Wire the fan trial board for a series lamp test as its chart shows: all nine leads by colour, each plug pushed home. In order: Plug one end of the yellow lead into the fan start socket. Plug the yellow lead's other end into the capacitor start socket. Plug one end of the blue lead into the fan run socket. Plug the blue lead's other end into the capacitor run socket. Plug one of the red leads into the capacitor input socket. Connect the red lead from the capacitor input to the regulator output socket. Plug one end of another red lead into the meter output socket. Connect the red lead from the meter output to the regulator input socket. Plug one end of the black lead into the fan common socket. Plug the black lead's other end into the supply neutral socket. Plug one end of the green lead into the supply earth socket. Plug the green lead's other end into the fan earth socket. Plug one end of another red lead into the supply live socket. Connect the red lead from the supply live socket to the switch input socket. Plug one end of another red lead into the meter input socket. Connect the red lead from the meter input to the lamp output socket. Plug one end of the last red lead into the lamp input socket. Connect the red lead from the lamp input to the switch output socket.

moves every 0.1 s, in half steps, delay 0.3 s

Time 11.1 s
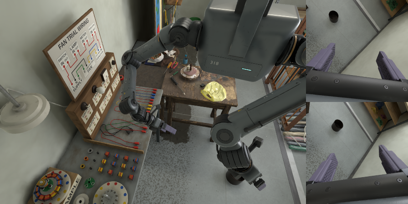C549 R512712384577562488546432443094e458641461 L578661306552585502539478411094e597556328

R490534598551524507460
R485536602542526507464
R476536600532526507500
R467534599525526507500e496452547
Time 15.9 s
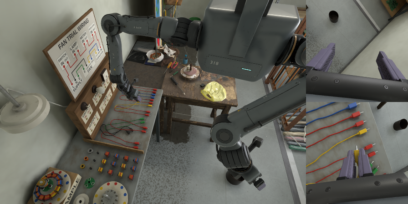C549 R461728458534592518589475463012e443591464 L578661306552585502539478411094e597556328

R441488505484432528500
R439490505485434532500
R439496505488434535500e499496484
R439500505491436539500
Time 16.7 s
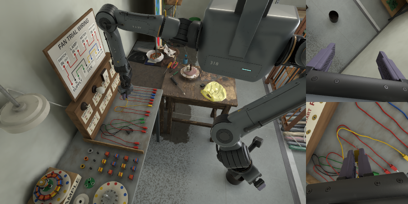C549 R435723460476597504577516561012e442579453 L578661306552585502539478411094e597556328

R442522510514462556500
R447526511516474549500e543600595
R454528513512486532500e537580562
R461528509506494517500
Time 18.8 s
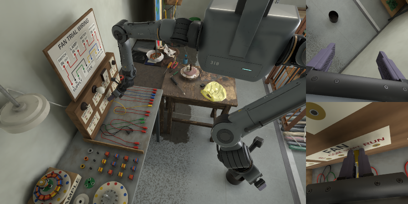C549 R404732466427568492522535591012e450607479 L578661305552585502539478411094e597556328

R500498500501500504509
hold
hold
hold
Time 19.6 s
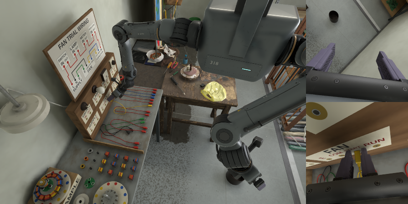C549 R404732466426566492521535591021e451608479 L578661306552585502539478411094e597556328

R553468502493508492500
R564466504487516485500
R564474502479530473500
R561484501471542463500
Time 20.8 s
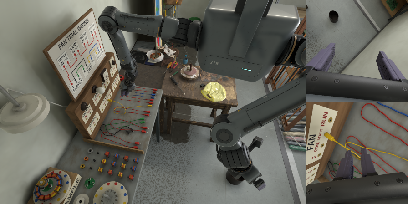C549 R435723467464593503586532541021e443583459 L578661306552585502539478411094e597556328

R552518498500568468500
R552520498504568467500
R548520499507568468500
R546520498509568470500
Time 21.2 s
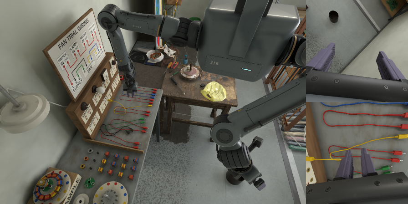C549 R447726467492599509599509491021e443581460 L578661306552585502539478411094e597556328

R541520497512568471500
R539520496514568470500
R537522497515566470500
R533522498517564469500
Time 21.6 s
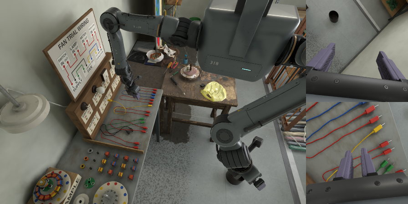C549 R458731467521597511581489443021e444587465 L578661306552585502539478411094e597556328

R529522499519564467500
R525522498521562466500
R522522497521556468500
R520522498519548473500
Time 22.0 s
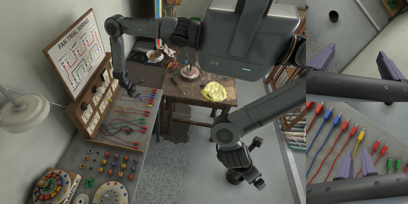C549 R466735466546588504539484410021e446598471 L578661306552585502539478411094e597556328

R516524499514536479500
R513526500510524484500
R506516498506512492500
R502506499
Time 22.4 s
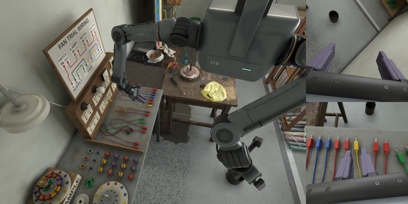C549 R471740466565575492494494400021e450612476 L578661306552585502539478411094e597556328

hold
hold
hold
hold
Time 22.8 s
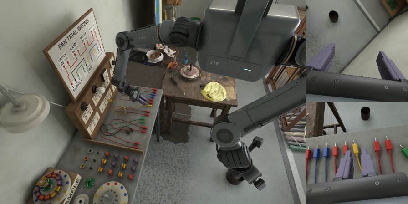C549 R473744465570571488483500402021e453620477 L578661306552585502539478411094e597556328

R516510499500488500500
R535520497500478500500
R535528493500484500500
R524530496
R511524503
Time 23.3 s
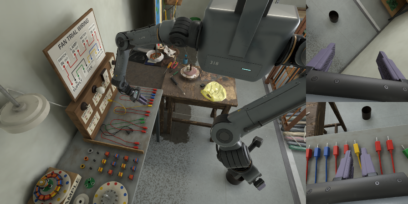C549 R474744466570571491486500401021e453621476 L578661306552585502539478411094e597556328

R504518501500500500479
R501510497
hold
hold
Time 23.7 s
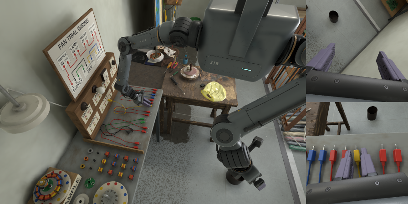C549 R480750465571571496493500400021e455627475 L578661306552585502539478411094e597556328

hold
hold
R500496500
R497480503
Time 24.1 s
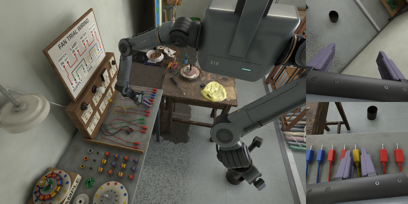C549 R480752465571571496493500400014e456629475 L578661306552585502539478411094e597556328

R493460504497498503500
R484448509491484511500
R479442513483470518500
R478444511476456524500
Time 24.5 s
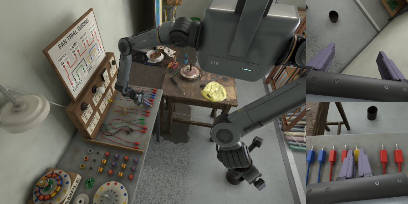C549 R480750465571571496493500400012e455627475 L578661306552585502539478411094e597556328

R477452514475446527500
R472458517477440526500
R467462521477438526500
R461464523481436525500
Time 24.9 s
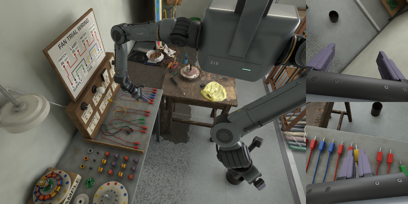C549 R476738468561579501516489402012e448606475 L578661306552585502539478411094e597556328

R460468526485436524500
R456472527488434523500
R454476527491432524500
R450480527495432523500e495472466
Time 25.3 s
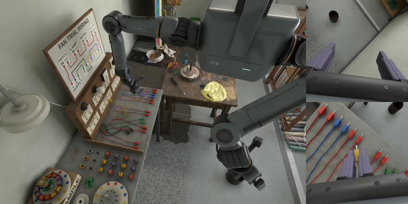C549 R469729472541591511561482423012e444589466 L578661306552585502539478411094e597556328

R449484529498432520500e496480474
R446488528500432519500e498490480
R446490528502432520500e499496492
R448494527505432522500e499502498
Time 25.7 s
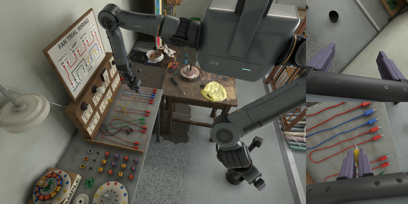C549 R459724478516597519593492465012e443581459 L578661306552585502539478411094e597556328

R445498526509432522500e498512501
R448504527513432521500
R447508526515432520500
R449512523519434521500
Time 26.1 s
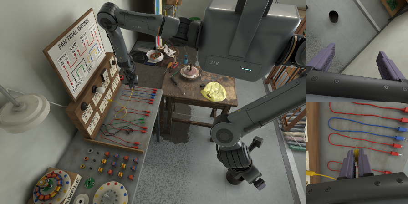C549 R447721484490597522598506516012e443579457 L578661306552585502539478411094e597556328

R452514520523436524500
R456516519527438525500
R457518518529440524500
R459522515530446522500
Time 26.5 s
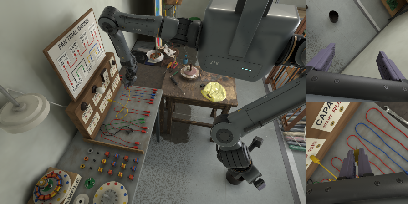C549 R435723489464591522576515564012e443585460 L578661306552585502539478411094e597556328

R461524515528454520500
R464526512519470515500
R469526508511484509500
R480518502
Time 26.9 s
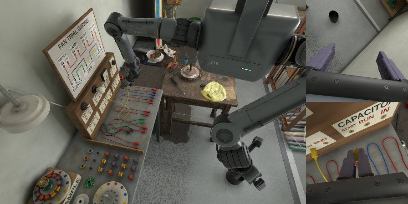C549 R425727493440578519538507592012e446596471 L578661306552585502539478411094e597556328

hold
hold
hold
R492500502
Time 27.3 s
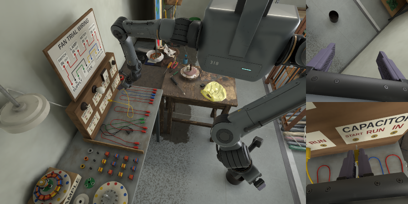C549 R419732495431571517523500597012e450604479 L578661306552585502539478411094e597556328

R485500505
R482500504
R482500504
R480500504
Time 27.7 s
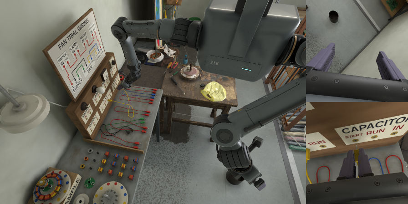C549 R418732496431571516523500597012e450604479 L578661306552585502539478411094e597556328

R478498505
R468496506
R468496506
R475496506
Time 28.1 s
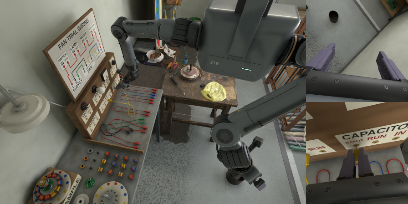C549 R415732496432571516523500597012e450604479 L578661306552585502539478411094e597556328

hold
hold
R490498501
R498498501501500504514
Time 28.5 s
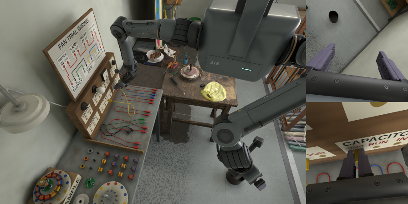C549 R412732497433572516523500597012e449603478 L578661305552585502539478411094e597556328

R500498500501500504509
hold
hold
hold
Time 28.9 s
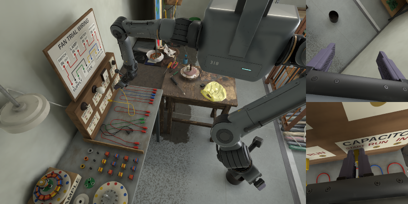C549 R412732497432572516523500597012e449604478 L578661306552585502539478411094e597556328

R502502499
R504500499
R516488497
R534474493499502498500
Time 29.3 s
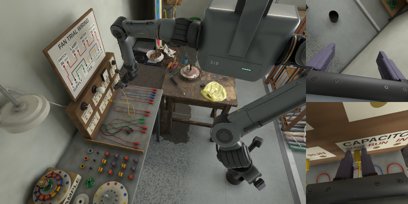C549 R412732497431571516523500597021e450604478 L578661306552585502539478411094e597556328

R551468490492508494500
R562468490486520490500
R563476492477538482500e480448458 Le500500500
R555484495471554476500
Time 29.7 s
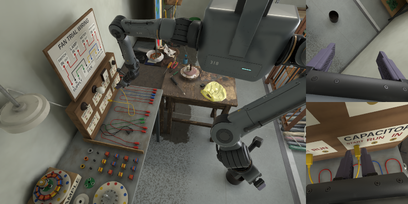C549 R417728496432572517525501597021e448601476 L578661306552585502539478411094e597556328

R551490496470564474500
R556496497477568474500
R557502494482570476500
R557504494484570478500
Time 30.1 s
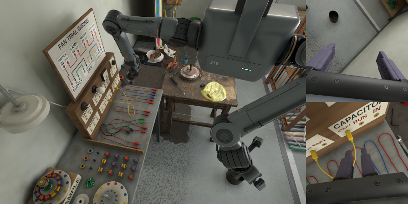C549 R430723494449584521554512583021e444591467 L578661306552585502539478411094e597556328

R558508496487572479500
R555510495491574480500
R555514495494574481500
R553516493496572482500
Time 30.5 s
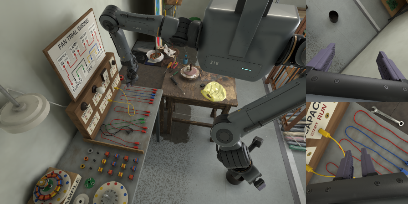C549 R443723493478594527590509543021e443584463 L578661306552585502539478411094e597556328

R551518494501572483500
R548518493503574482500
R548520493505574482500
R544520494507572483500
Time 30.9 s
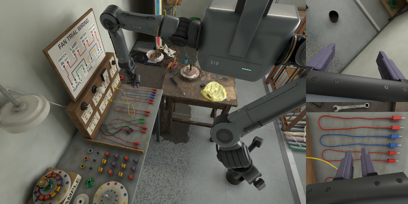C549 R455727492506596528599497488021e444584464 L578661306552585502539478411094e597556328

R542520495509572482500
R540522493510572480500
R536522495512570479500
R532522496514570479500
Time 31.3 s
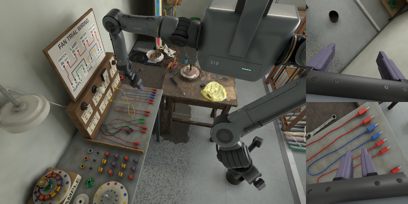C549 R465731490533592521577487437021e445590468 L578661306552585502539478411094e597556328

R528522495516570478500
R523522494517568475500
R522520495517562475500
R520522496514554479500
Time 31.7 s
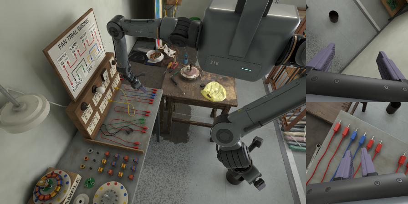C549 R473736489554584505530486406021e447599473 L578661306552585502539478411094e597556328

R516526497511540482500
R512526498508526487500
R506516498504514494500
hold
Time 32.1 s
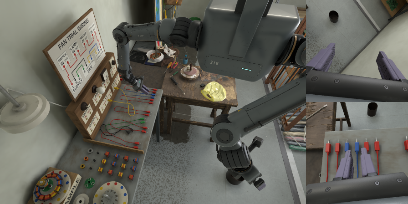C549 R477741488567573488485497401021e451611478 L578661306552585502539478411094e597556328

hold
hold
R518512498498496501500
R532524496498492501500
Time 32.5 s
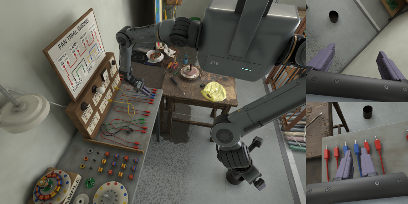C549 R478743488569571483476500403021e454617481 L578661306552585502539478411094e597556328

R534530495
R523528494500498500500
R512524498
R506518498500500500479
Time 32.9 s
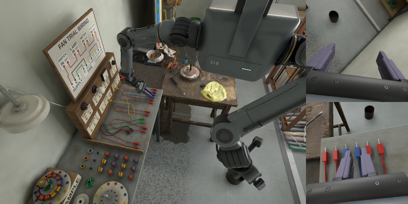C549 R483747488569571485479499402021e455619481 L578661306552585502539478411094e597556328

R500510500
hold
hold
hold
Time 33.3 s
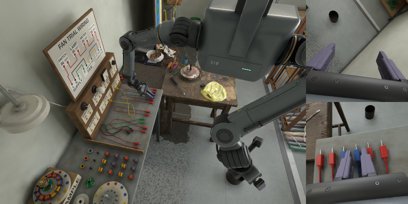C549 R485752487569571485480499402021e457624481 L578661306552585502539478411094e597556328

hold
hold
hold
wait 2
R500496500
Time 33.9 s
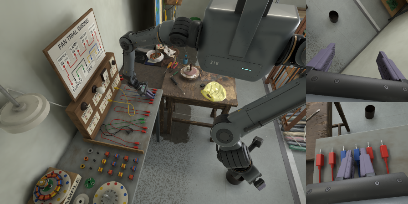C549 R485752487569571485480499402012e457625481 L578661306552585502539478411094e597556328

R497478499500498500500
R491460499499496503500
R482448497491482511500
R477446495481466521500
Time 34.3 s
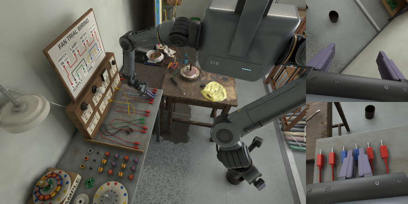C549 R485751487569571485480499402012e457624481 L578661306552585502539478411094e597556328

R472452492475452527500
R470458493472442530500
R468462493473438532500
R467466494476436531500
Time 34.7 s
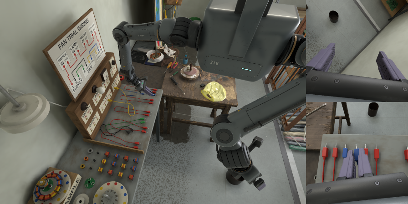C549 R481740486563577491499489401012e451610479 L578661306552585502539478411094e597556328

R461468491478436530500
R457470491480434530500e488450462
R453474492484432528500e489456459
R451476491486432528500
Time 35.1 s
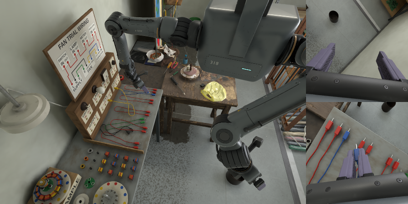C549 R474732485544590501549476416012e446595471 L578661306552585502539478411094e597556328

R446478490488432529500
R444482489491432530500
R444486489493432530500
R441488488495432529500
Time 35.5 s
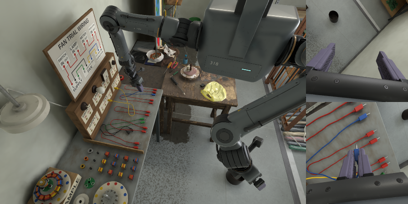C549 R463726482522597507588484455012e443585463 L578661306552585502539478411094e597556328

R439490488500432532500
R439494488502432533500
R437500489505434534500
R437504489510436537500
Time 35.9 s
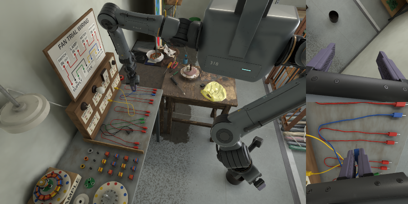C549 R450723480495600506600504506012e443580459 L578661306552585502539478411094e597556328

R437506489513436540500
R439510488517438541500
R441514492522442543500
R443518491527446544500
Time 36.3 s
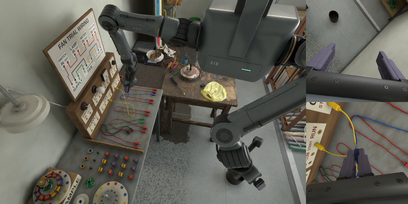C549 R436723477467594503580527553012e443583460 L578661306552585502539478411094e597556328

R447522492530456541500
R450526495529466537500
R455530498521478525500
R464528499511488513500e524544534
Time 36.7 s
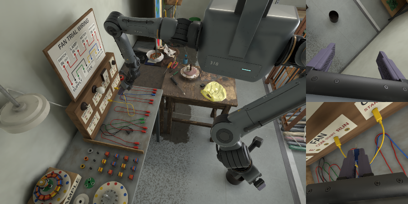C549 R424726475439579499540533586012e445594469 L578661306552585502539478411094e597556328

R477516499
hold
R499502498
hold
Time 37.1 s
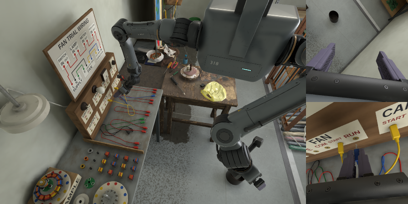C549 R415732475427568499522526594012e450606479 L578661306552585502539478411094e597556328

hold
hold
R494500502
R487500504
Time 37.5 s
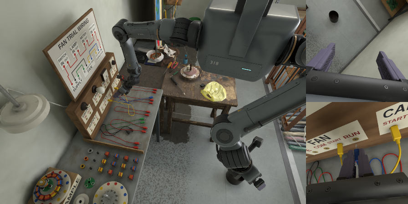C549 R414732475427568499522526594012e451607480 L578661306552585502539478411094e597556328

R482500504
R482500504
R480500504
R478498505
